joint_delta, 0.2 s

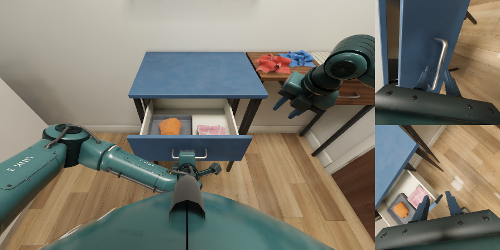R joints 81 69 -75 118 75 -84 -96, 462 -301 267, 34 0 -94, -54 -82 -19, 40. L joints 62 13 -111 113 6 -95 21, 399 0 85, 77 -1 -64, -64 -1 -77, 33. Torso joints 292. Base. Head 0 48. Camera 108 0 593, 67 0 -74, 0 -100 0

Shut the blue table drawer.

L498501500478497523498500 E500500
